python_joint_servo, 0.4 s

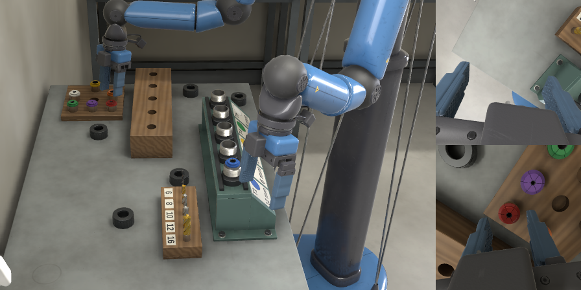R joints 28 11 81 8 -86 -49, 490 -404 87, 16 7 -98, 35 -94 0, 45. L joints 20 10 110 0 -110 -21, 487 365 242, 17 6 -98, 0 -100 -6, 94. Torso joints 837. Base. Camera 1051 1127 947, -44 -72 -54, -87 50 4
right.servo_j([0.496, 0.192, 1.420, 0.136, -1.499, -0.856])
right.gripper.move(0.045)
left.servo_j([0.354, 0.182, 1.927, 0.001, -1.927, -0.359])
left.gripper.move(0.094)
torso.move(0.837)
base.move(0.000, 0.000, 0.000)

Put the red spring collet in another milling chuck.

right.servo_j([0.495, 0.193, 1.407, 0.133, -1.485, -0.856])
